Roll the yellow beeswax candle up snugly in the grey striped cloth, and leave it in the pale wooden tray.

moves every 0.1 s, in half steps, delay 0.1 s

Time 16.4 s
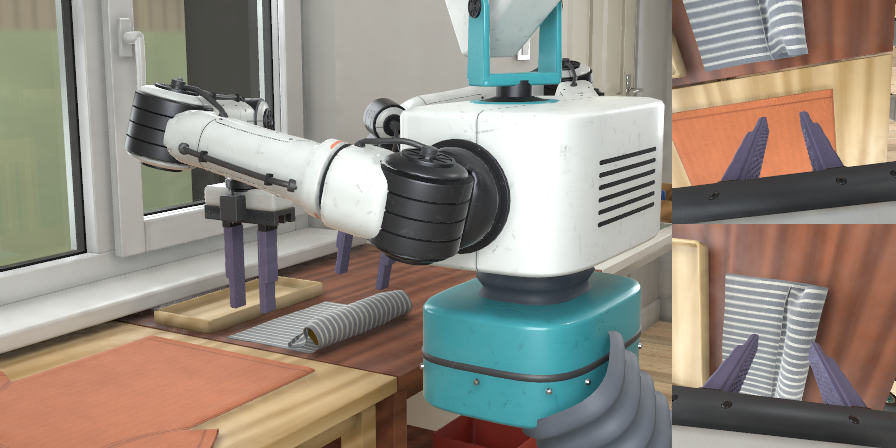C511 R507601650482597514580522444081e592525659 L467598596500600501582500443050e454527524

R485516450506500512500 L486492453
R493524467502500507500 L492492465
R500528480500500503500 L493494477
R502520491 L496498489
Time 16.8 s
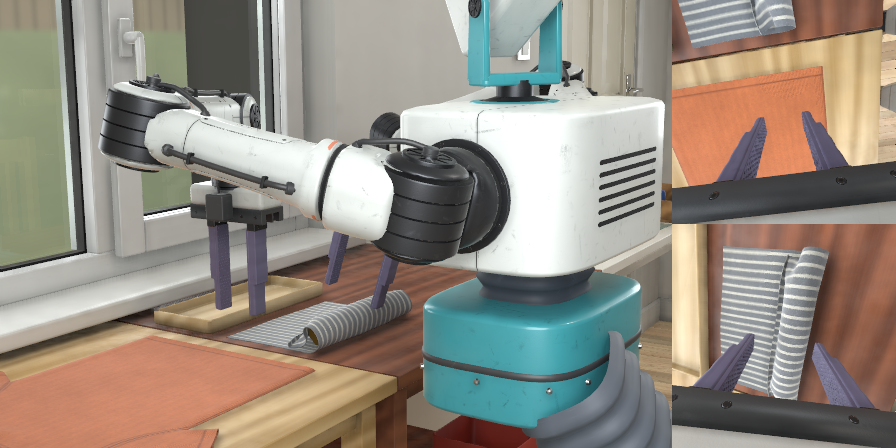C511 R504605640475595518578531445082e588525659 L465596587501600500582500443050e449526514

L500500497
R502500501
hold
R499504502
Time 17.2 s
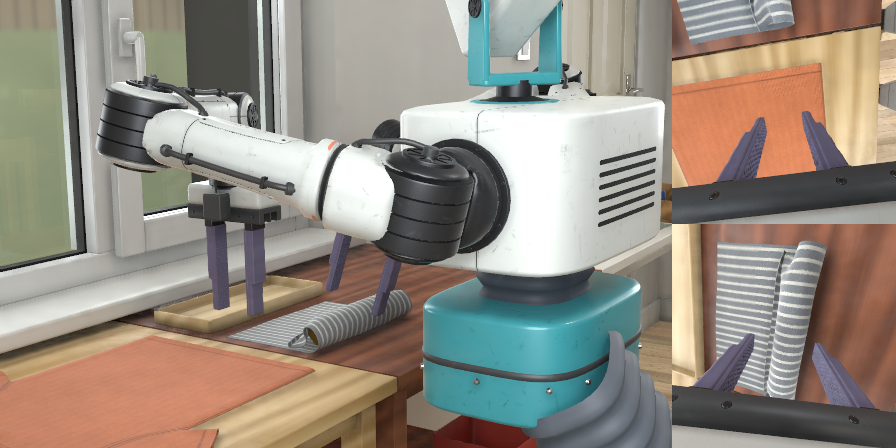C511 R505607640475595518578531445082e588526659 L464596586501600500582499443050e449526512

R498522503
R495536506
R490522510
R485498509
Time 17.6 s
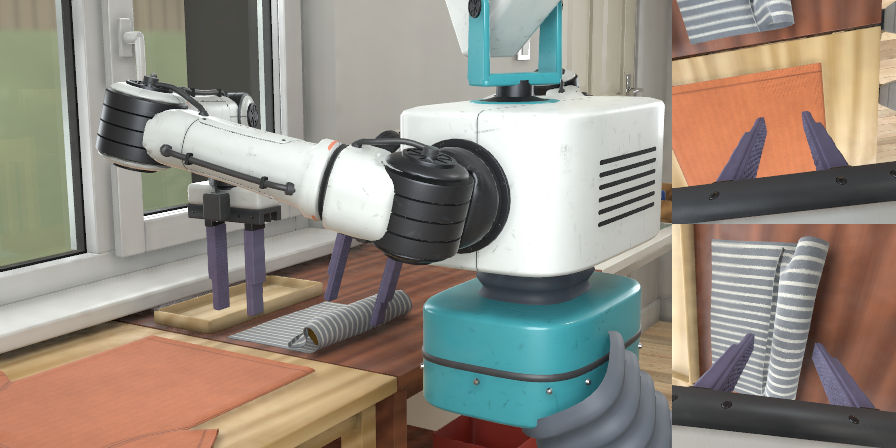C511 R504612641475595518578531445082e587528660 L464596586501600500582499443050e449526512

R484482510
R482476514
R479476514
R480486512
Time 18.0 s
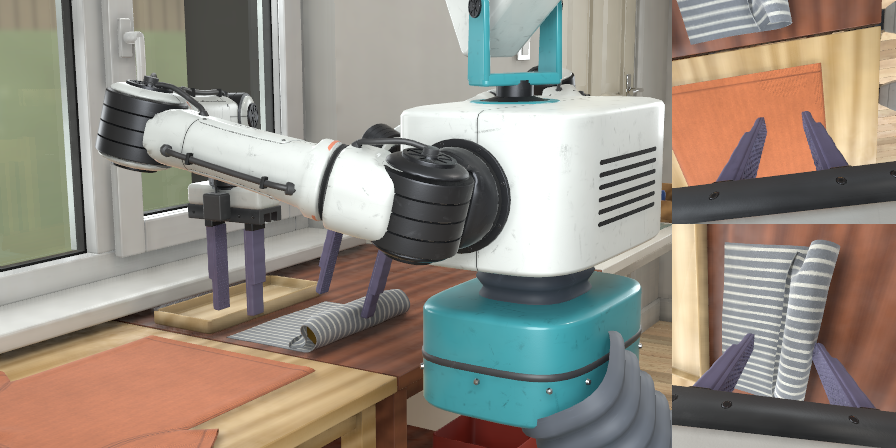C511 R500608644475595518578531445082e585527659 L464596586501600500582499443050e449526513

R495514503e497498500
R511538493
R505526497
R492500507
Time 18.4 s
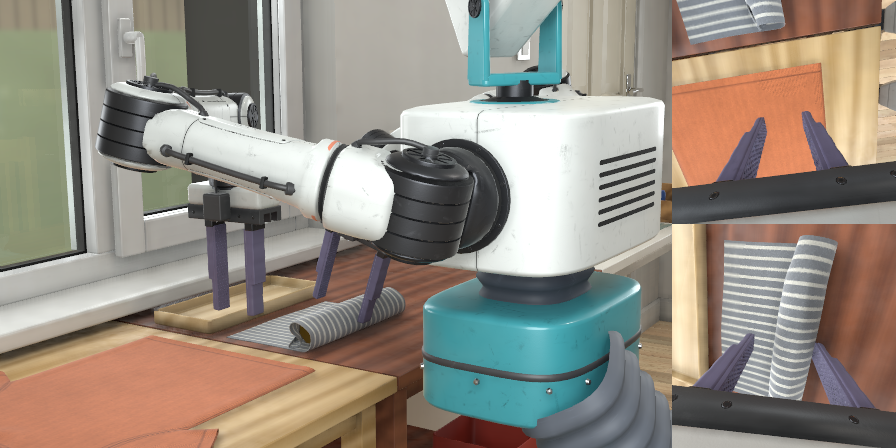C511 R499612644475595518578531445082e583528659 L464596586501600500582499443050e449526513

R484482510
R480476512
R479478514
R482484514
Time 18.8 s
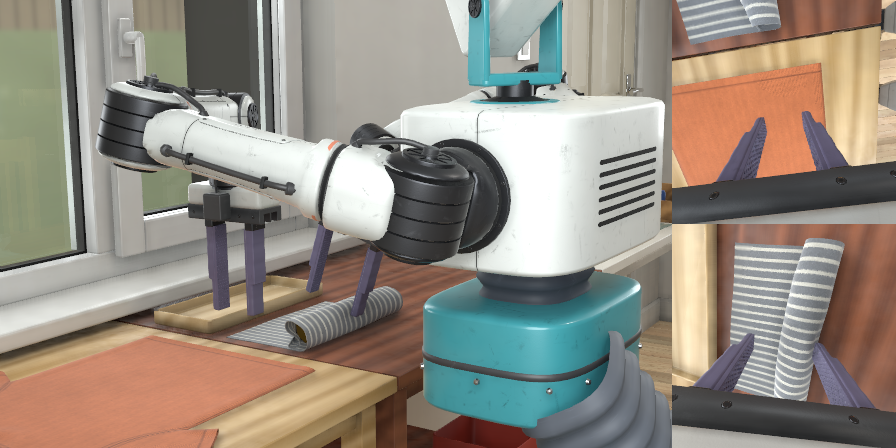C511 R496608646475595518578531445082e582527659 L464596586501600500582499443050e449526513

R500508500
R517532488
R508542496
R488534509
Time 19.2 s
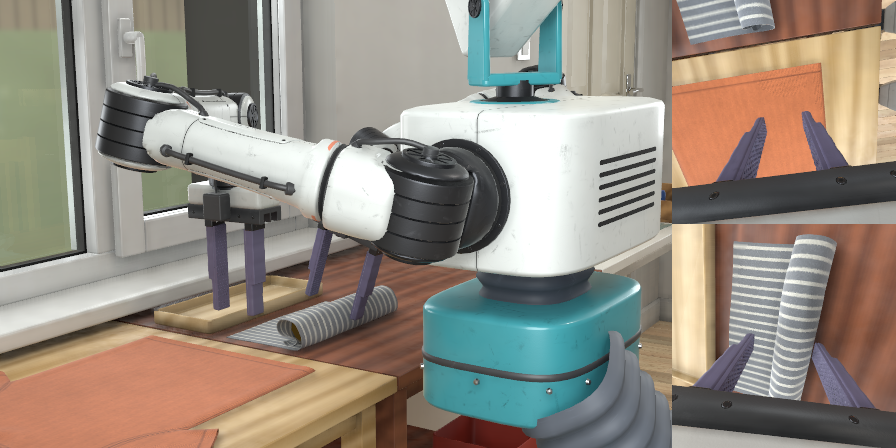C511 R496611646475595518578531445082e581527659 L464596586501600500582499443050e449526513

R483510512500498500500
R481484511
R478470516
R471470521e481482492
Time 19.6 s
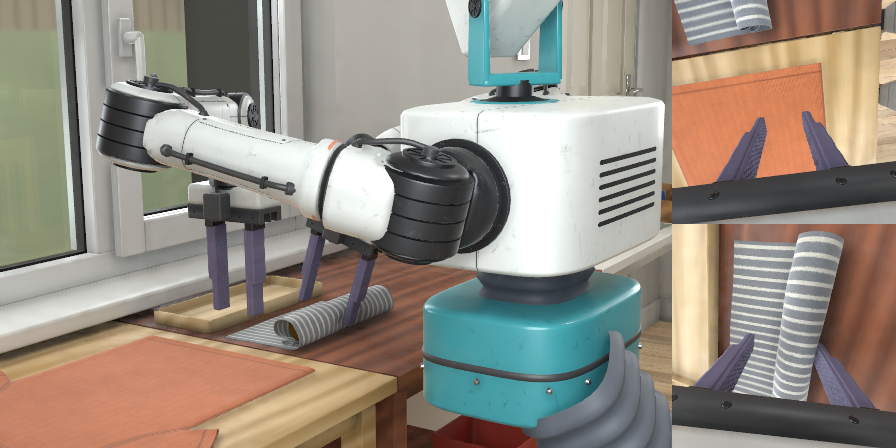C511 R493612649475595518578531446082e579529659 L464596586501600500582499443050e449526513

R466474524
R467480523
R491504505
R515530491
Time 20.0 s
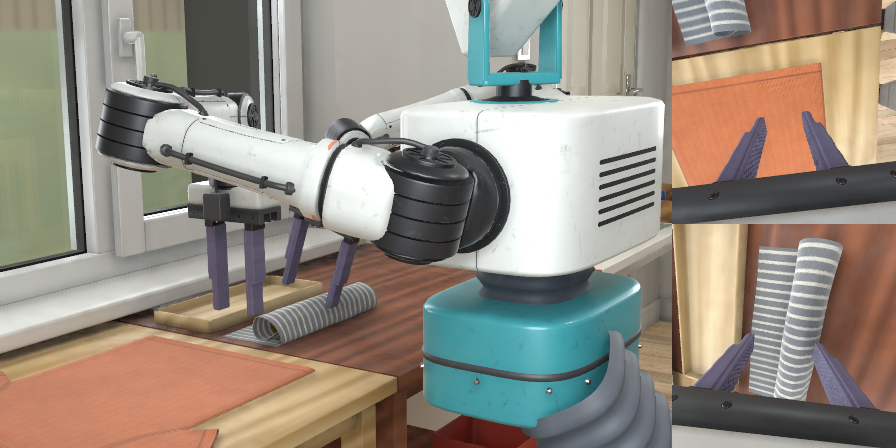C511 R486607653475595518578531446082e575526658 L464596586501600500582499443050e449526513

R508540496
R489536507
R481512511
R482482514
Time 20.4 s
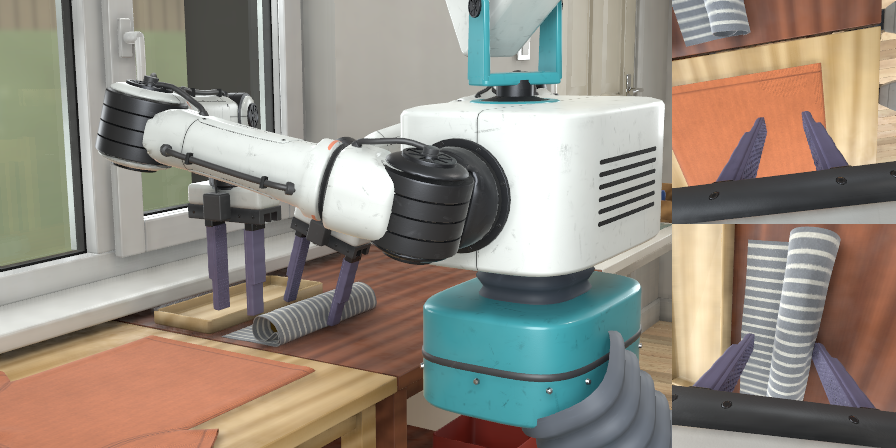C511 R486614653475595518578531446082e574529658 L464596586501600500582499443050e449526513

R478470516
R471470518
R466474524
R467480523
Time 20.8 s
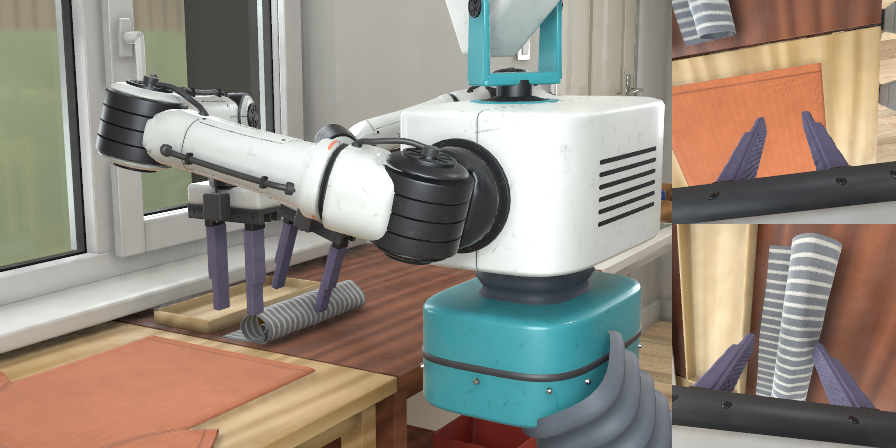C511 R481608657475595518578531446082e571528657 L464596586501600500582499443050e449526513

R491504505
R515530491
R508540496
R489536507
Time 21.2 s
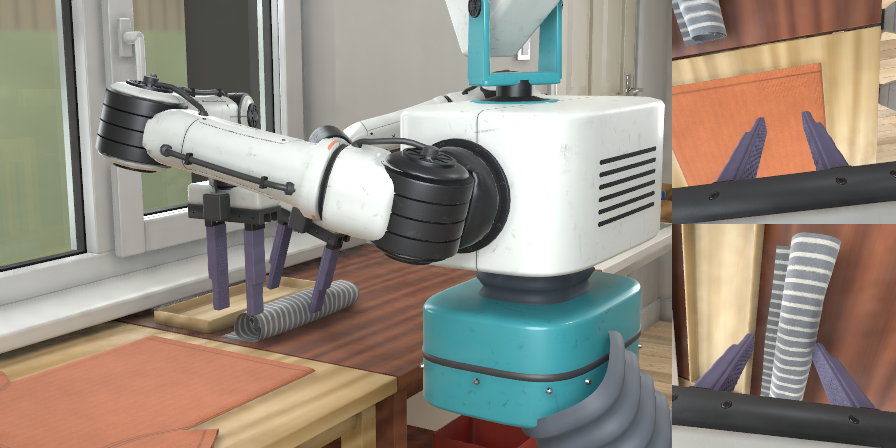C511 R479611658475595518578531446082e569529657 L464596586501600500582499443050e449526513

R482510514
R482484514
R478470516e482484491
R472470519
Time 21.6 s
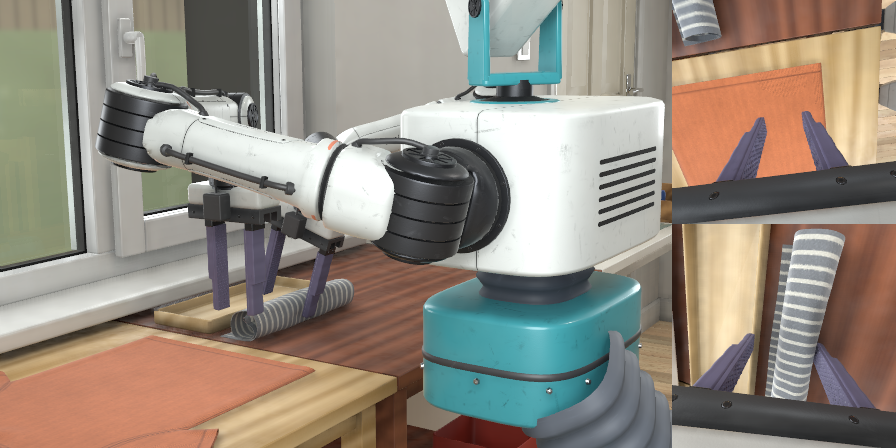C511 R476611661475595518578531446082e566531656 L464596586501600500582499443050e449526513

R467474523
R467478523
R488490509
R509502492
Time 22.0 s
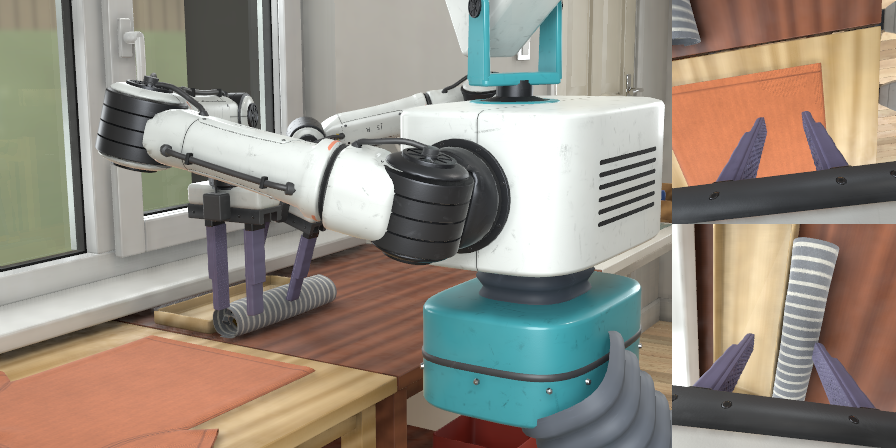C511 R469606665475595518578531446082e560529654 L464596586501600500582499443050e449526513

R513504493
hold
hold
hold
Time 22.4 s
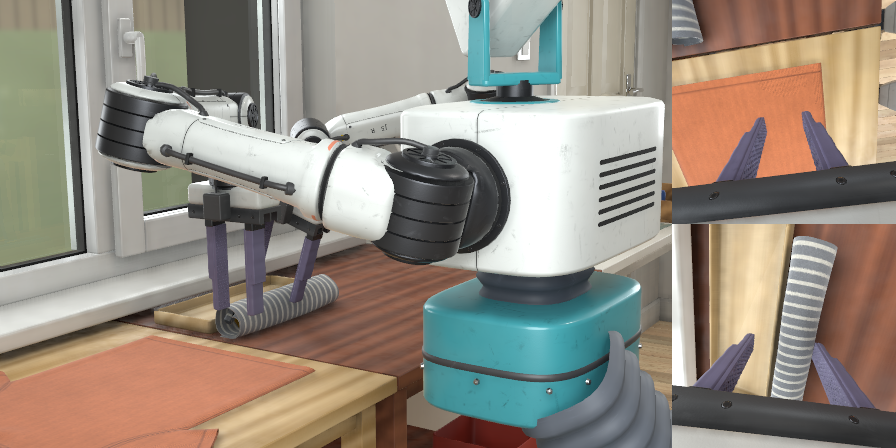C511 R471607664475595518578531446082e562529654 L464596586501600500582499443050e449526513

hold
hold
hold
R508524493503500505482
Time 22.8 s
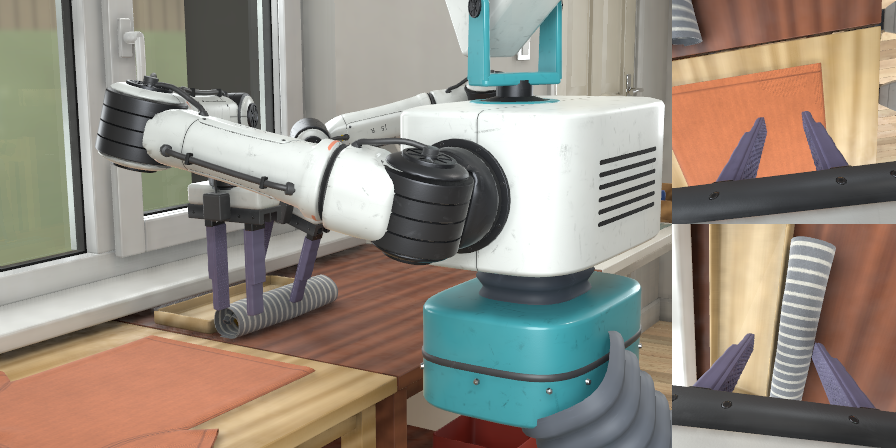C511 R471607664475595518578531446082e562529654 L464596586501600500582499443050e449526513

R514544488505498509500
R509540492
R498524499502500501500
hold
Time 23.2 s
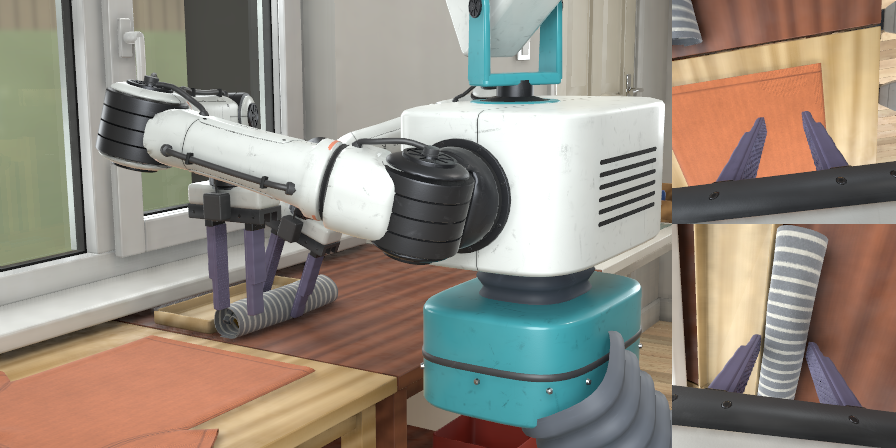C511 R473614662471593520577536447064e565531656 L464596586501600500582499443050e449526512

R499502502
R502500501
R500500500500500500460
R500500500500500500460
R500500500500500500460
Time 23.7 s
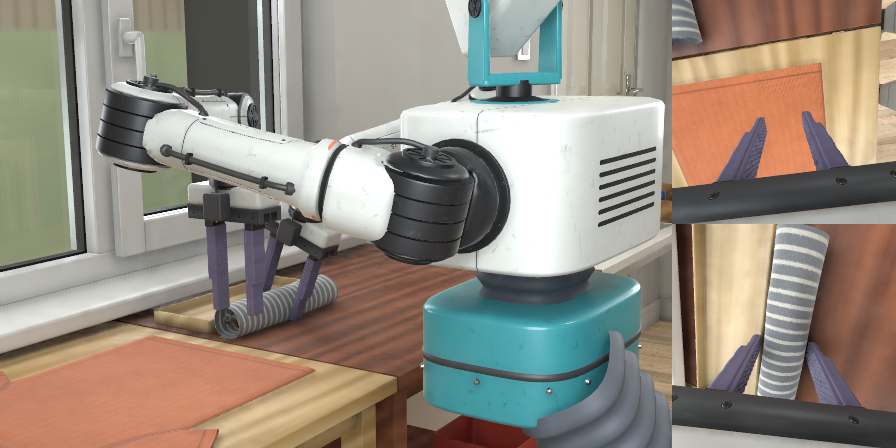C511 R472615663471593521577536447064e564532656 L464596586501600500582499443050e449526512

hold
R500500500500500500490
R500500500500500500490
R500500500500500500490
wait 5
R500486500
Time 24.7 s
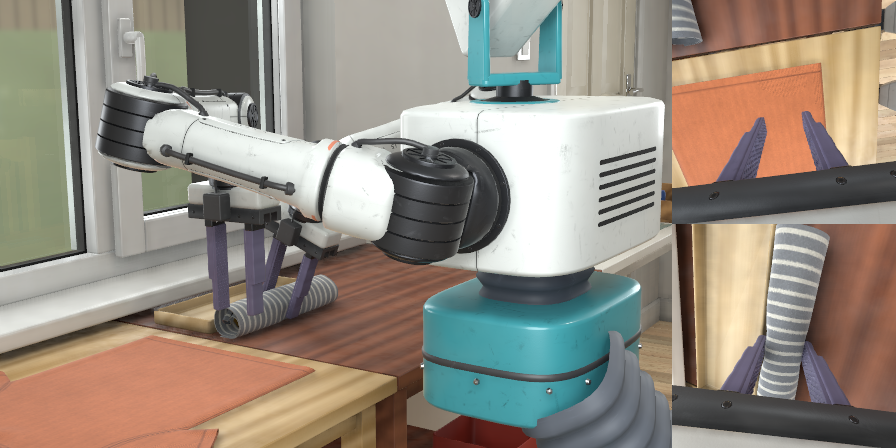C511 R472615662471593520577536447049e564532656 L464596586501600500582499443050e449526513

R499470502
R493446505
R486430512
R467436530
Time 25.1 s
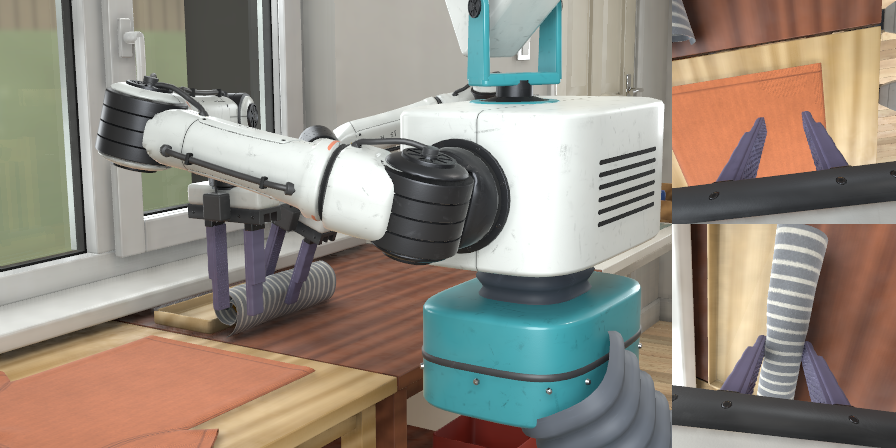C511 R472607663471593520577536447049e565529656 L464596586501600500582499443050e449526513

R449450546
R438474556
R435492561
R440508557
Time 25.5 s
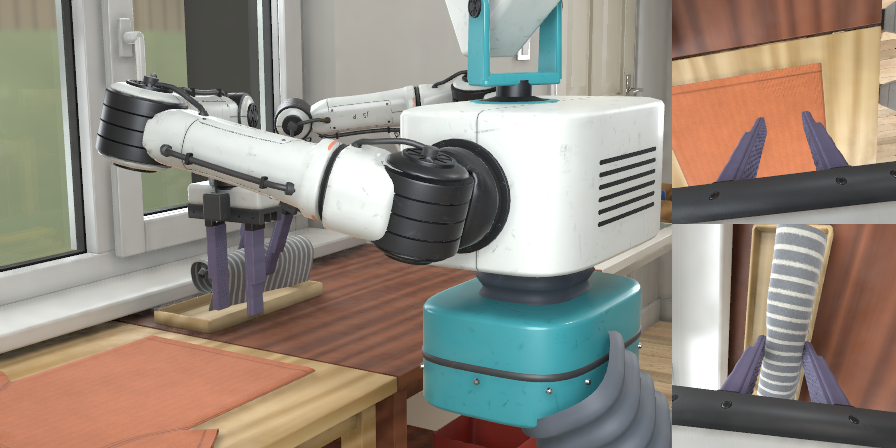C511 R460598674471594519577535447049e556529652 L464596586501600500582499443050e449526513

R448516551
R459516539
R478508521
hold
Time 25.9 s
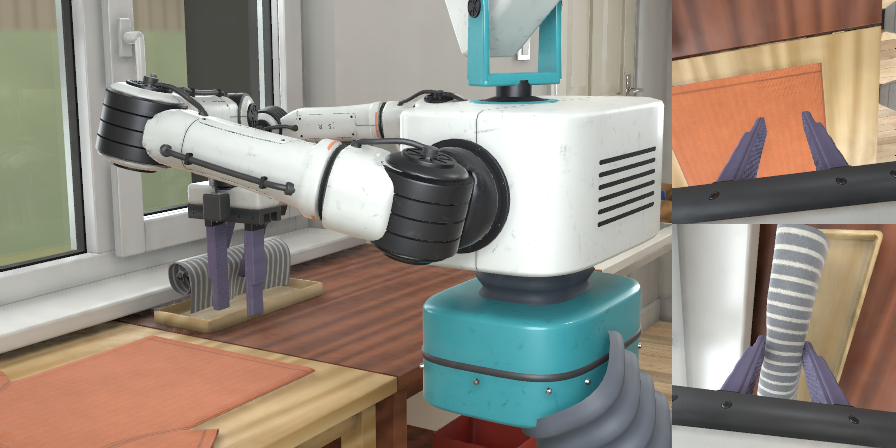C511 R450602684471594520577535447049e540536643 L464596586501600500582499443050e449526513

hold
hold
hold
hold
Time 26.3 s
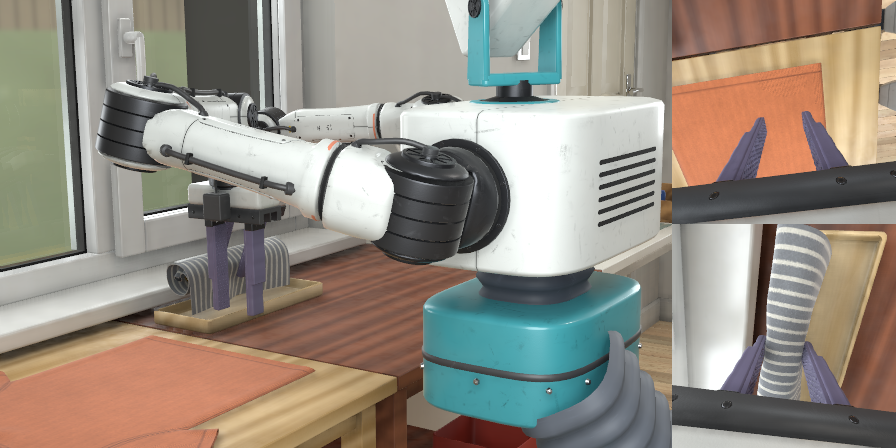C511 R450602684471593520577536447049e539537642 L464596586501600500582499443050e449526513

hold
R498522499
R501546496
R513546490
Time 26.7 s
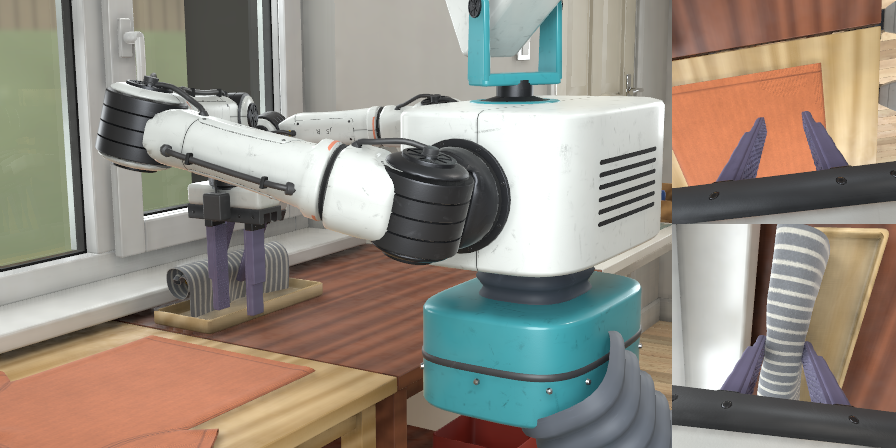C511 R450605684471593520577536447049e539538642 L464596586501600500582499443050e449526513

R528530484
R533520480
R529518479500500500511e537488524
R518512486e519490512
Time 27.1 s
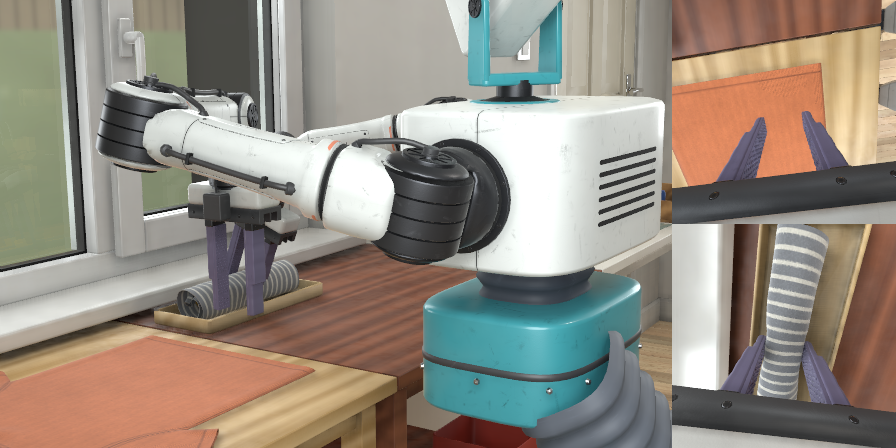C511 R455612680470593521577536447049e546539647 L464596586501600500582499443050e449526512

hold
hold
R501500498
hold
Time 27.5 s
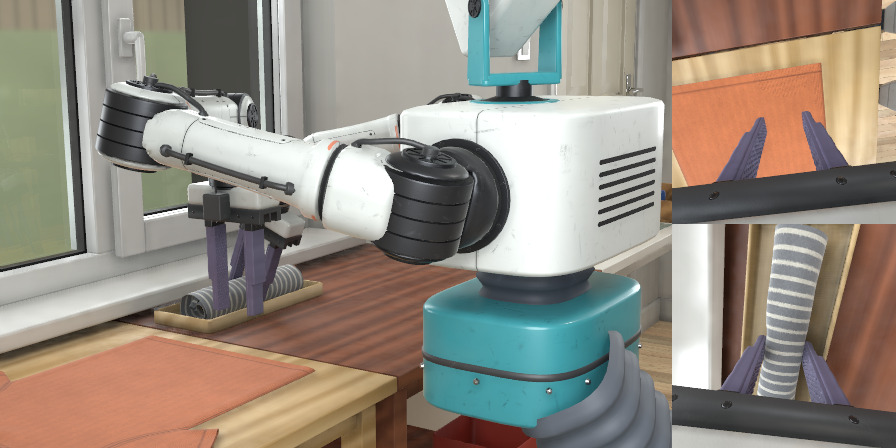C511 R457613679470593521577536447049e549537649 L464596586501600500582499443050e449526512

hold
hold
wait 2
R507482495
R513458490500500500510
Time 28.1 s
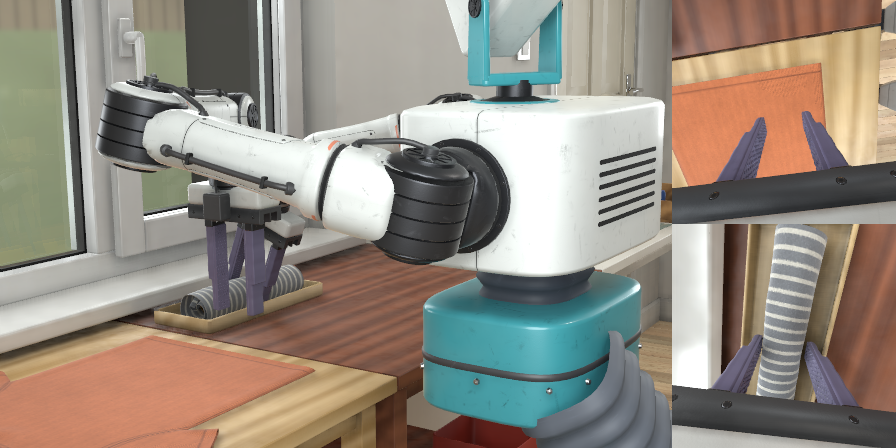C511 R457613679471593521577536447060e549537649 L464596586501600500582499443050e449526513

R520436488
R526424483497500500525
R539424472
R550432465
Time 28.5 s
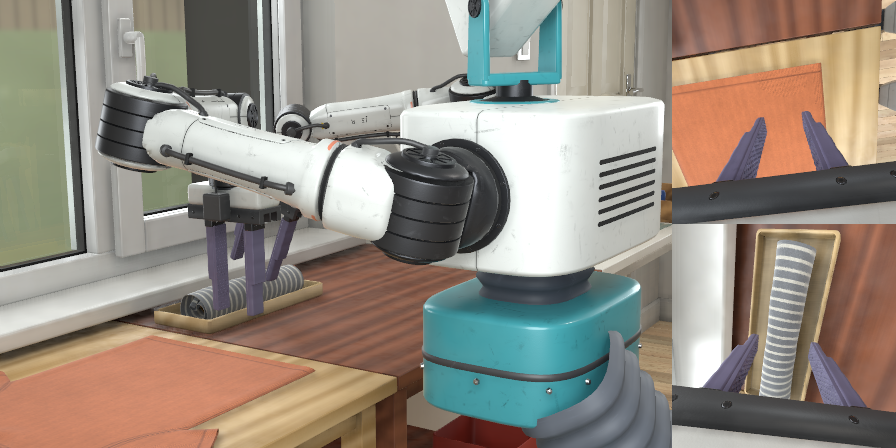C511 R462598675470593520577536447081e555530651 L464596586501600500582499443050e449526513

R549450467
R538470474
R521486486
hold
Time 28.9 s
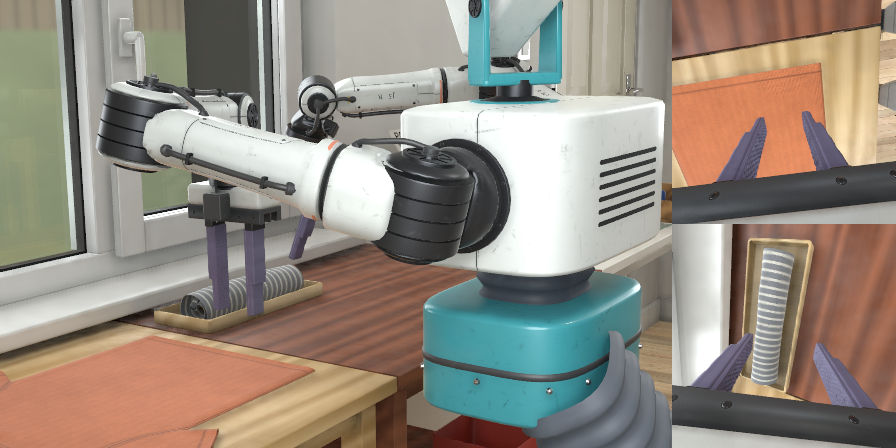C511 R472588669470593520577536447085e567523655 L464596586501600500582499443050e449526513

hold
hold
hold
hold
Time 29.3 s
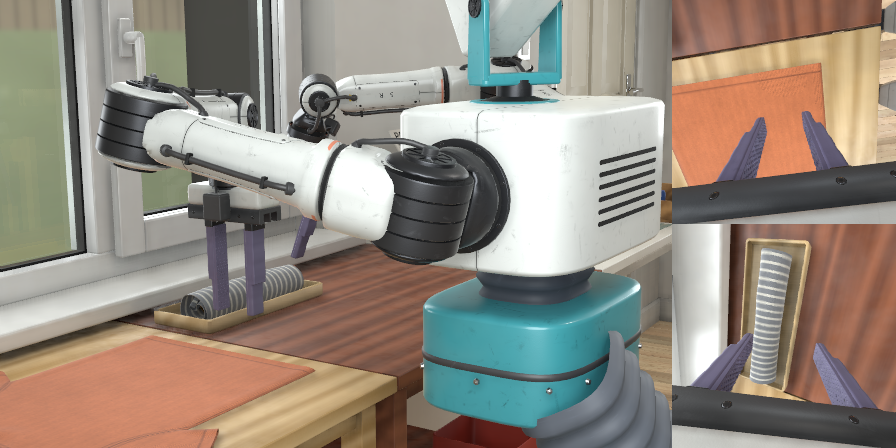C511 R472588668470593520577536447085e567523654 L464596586501600500582499443050e449526513

hold
hold
hold
hold
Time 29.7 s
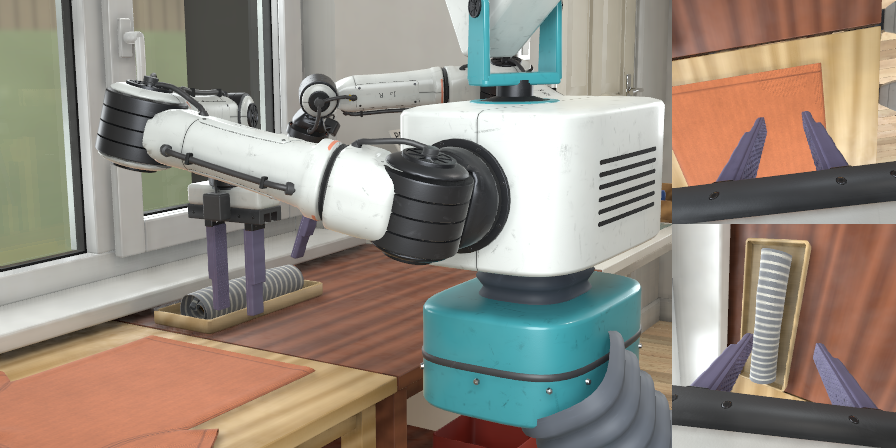C511 R472588668470593520577536447085e567523654 L464596586501600500582499443050e449526512

hold
hold
hold
hold
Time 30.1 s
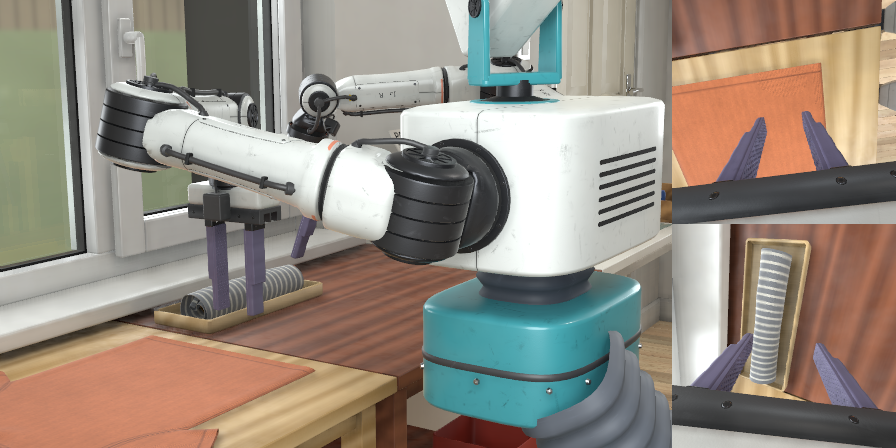C511 R472588668470593520577536447085e567523654 L464596586501600500582499443050e449526513

done
